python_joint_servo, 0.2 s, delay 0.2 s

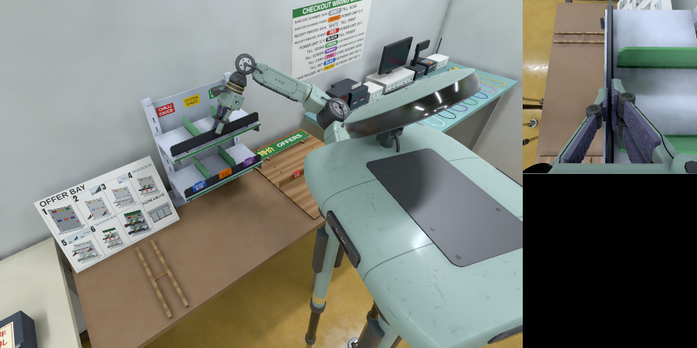R joints 19 112 -64 79 -50 90 -35, 638 335 398, -19 53 -82, 94 34 1, 3. Torso joints 615. Base. Camera -297 410 983, 73 -18 -66, -28 -96 -5
arm.servo_j([0.336, 1.948, -1.110, 1.387, -0.875, 1.574, -0.603])
arm.gripper.move(0.003)
torso.move(0.615)
base.move(0.000, 0.000, 0.000)

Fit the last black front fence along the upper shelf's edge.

arm.servo_j([0.346, 1.931, -1.117, 1.414, -0.883, 1.557, -0.602])
arm.gripper.move(0.000)
